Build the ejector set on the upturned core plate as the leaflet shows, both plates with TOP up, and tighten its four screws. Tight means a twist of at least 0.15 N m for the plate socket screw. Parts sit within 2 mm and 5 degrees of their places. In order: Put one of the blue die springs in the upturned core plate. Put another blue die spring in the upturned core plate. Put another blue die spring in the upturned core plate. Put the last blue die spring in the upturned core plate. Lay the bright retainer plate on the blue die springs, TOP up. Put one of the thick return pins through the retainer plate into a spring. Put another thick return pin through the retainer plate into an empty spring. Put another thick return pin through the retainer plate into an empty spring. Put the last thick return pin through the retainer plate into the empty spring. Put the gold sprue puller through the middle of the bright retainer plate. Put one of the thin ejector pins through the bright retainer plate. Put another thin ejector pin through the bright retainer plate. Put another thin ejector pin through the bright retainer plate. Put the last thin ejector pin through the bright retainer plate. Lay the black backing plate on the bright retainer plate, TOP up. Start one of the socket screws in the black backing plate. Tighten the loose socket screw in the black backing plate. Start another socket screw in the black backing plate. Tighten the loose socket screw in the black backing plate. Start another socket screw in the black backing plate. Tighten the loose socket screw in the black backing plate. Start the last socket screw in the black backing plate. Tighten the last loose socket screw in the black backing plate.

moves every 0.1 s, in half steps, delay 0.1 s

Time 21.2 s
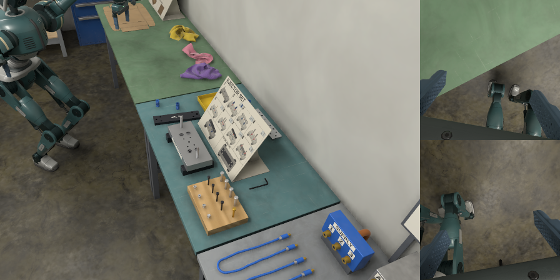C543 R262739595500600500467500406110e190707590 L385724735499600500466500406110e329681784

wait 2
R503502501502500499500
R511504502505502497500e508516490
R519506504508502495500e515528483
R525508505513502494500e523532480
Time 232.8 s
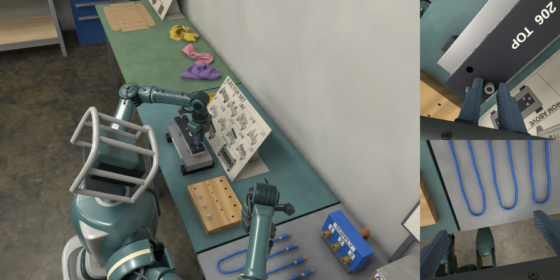C543 R549725382500600500540500408110e531698314 L505749512499600500561500579020e435705534

hold
hold
hold
hold
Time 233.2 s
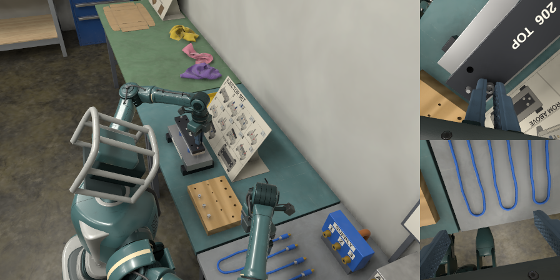C543 R549725382500600500540500408110e531698314 L505749512499600500561500580010e435705534

L500500500500524500500
L500500500500568500500
L500500500500598500500e498502501
L500500500500606500500
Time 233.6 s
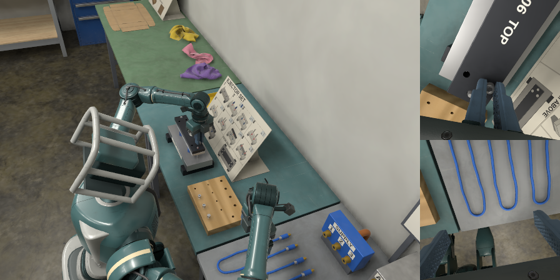C543 R549725382500600500540500408110e531698314 L505749512499600500583500555010e435705534

L500500500500606500500
L499500498500606500500
L499500498500606500500e498502501
L497500499498606501500
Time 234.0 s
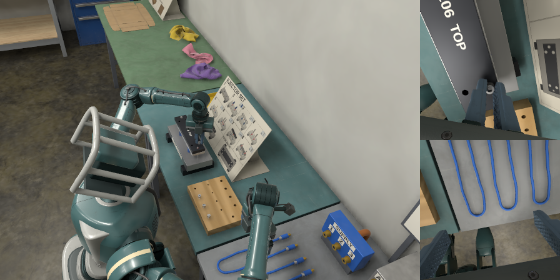C543 R549725382500600500540500408110e531698314 L506749513500600500595500469010e435707534

L497500499498608501500
L497500499500606500500
L496500500500606500500e500502500
L496500500501608502500
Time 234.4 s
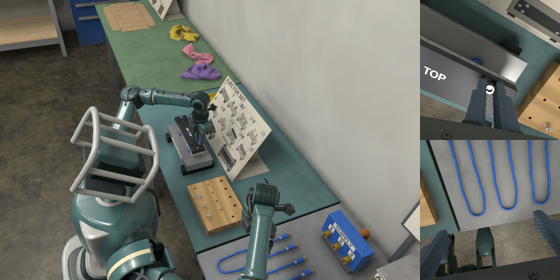C543 R549725382500600500540500408110e531698314 L506749512500600500543500410010e435708534

L496500500501608502500
L496500500501608502500
L495500503501606502500e500500500
L497500502501608502500
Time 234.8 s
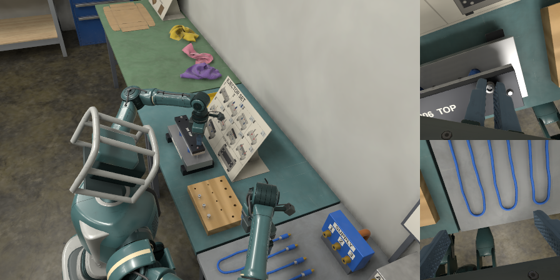C543 R549725382500600500540500408110e531698314 L506749512500600500475500403011e436709535

L499500503500608500500
L500500500500608500500
L500500500500608500500
L500500500500608500500e500500500
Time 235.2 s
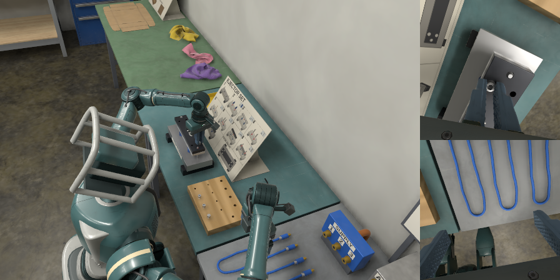C543 R549725382500600500540500408110e531698314 L505749513499600500408499460011e436711535

L499500498500610500500
L499500498500608500500
L497500499500584500500
L498500501500542500500
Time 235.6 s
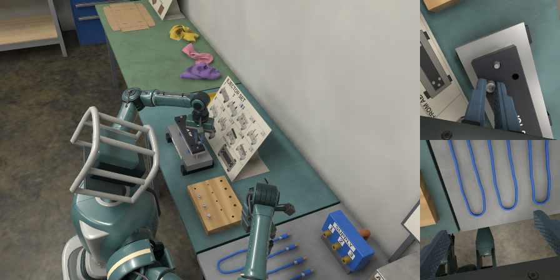C543 R549725382500600500540500408110e531698314 L506749512500600500404500528011e436711535

hold
hold
L498500501500498500510
hold
